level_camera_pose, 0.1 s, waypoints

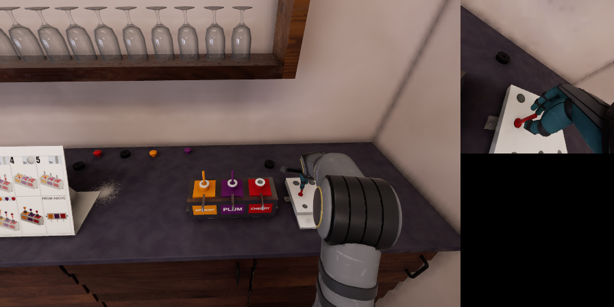R 268 575 536, 0 100 0, 47 0 88, 20, tips 12 23 105, 18 55 106, 4 56 105. Base. Camera 662, 0 63 78, 100 0 0
R567644384500600500547500588020t500500500i500500500m500500500 B500500500

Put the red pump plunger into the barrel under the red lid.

R567652384500600500547500588020
